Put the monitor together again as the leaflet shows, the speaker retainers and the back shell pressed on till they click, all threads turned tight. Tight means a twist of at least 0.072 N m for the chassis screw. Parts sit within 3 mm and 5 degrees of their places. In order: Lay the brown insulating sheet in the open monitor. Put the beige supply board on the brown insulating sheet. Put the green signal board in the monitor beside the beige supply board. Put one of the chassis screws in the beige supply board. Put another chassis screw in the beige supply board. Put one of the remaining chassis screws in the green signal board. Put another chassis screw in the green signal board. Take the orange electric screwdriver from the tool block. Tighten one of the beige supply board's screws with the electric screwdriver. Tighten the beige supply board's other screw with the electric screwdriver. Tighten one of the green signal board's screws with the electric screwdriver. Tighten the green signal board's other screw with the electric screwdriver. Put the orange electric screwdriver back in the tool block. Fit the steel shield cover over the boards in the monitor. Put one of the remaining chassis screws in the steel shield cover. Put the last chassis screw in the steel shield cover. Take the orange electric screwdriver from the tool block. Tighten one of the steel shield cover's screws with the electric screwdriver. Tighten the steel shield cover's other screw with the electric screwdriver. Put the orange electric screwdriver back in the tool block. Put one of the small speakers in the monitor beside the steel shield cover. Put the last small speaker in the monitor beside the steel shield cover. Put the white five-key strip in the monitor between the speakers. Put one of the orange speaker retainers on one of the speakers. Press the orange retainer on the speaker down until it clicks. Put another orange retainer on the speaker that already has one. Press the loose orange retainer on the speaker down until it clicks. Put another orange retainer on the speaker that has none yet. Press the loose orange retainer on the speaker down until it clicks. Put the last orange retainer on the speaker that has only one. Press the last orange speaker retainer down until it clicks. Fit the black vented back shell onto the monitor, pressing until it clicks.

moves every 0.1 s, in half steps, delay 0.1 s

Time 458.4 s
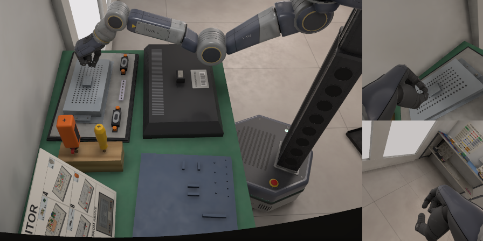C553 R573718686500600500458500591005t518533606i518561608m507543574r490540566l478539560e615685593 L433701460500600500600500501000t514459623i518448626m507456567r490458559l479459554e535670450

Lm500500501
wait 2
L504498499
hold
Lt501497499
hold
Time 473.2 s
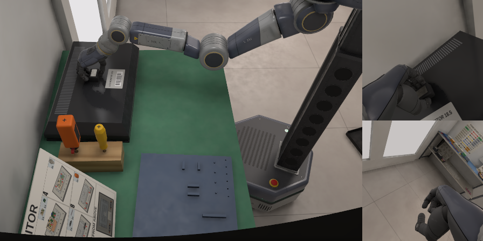C553 R573718686500600500458500591005t518533606i518561608m507543574r490540566l478539560e615686593 L434713460499600499600501497027t516475624i521433625m504432625r488433622l472435609e537674449

L502502499
L502502499
L502502499
L502502499
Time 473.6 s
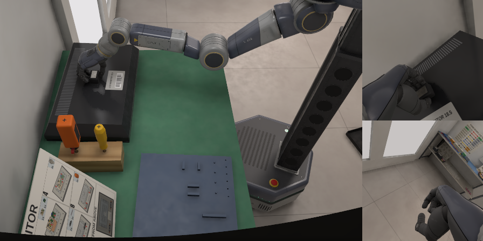C553 R573718686500600500458500591005t518533606i518561608m507543574r490540566l478539560e615686593 L434715460499600499600501497027t516475624i521433625m504432625r488433622l472435609e537674449

hold
hold
L504496499
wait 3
L504500499t499478493i500513496m500507497
L502506499t501466487i500519494m500510496r500506498
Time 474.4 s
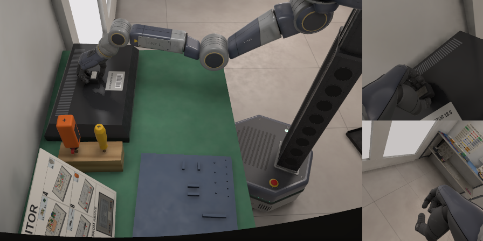C553 R573718686500600500458500591005t518533606i518561608m507543574r490540566l478539560e615686593 L434715460499600499600501497027t516474624i521433625m504432625r488433622l472435609e538674449

L504510499t501464486i499520493m500511496
L504512499t502463485i499521493m500511496l500502500
L502514499
Ll500501500
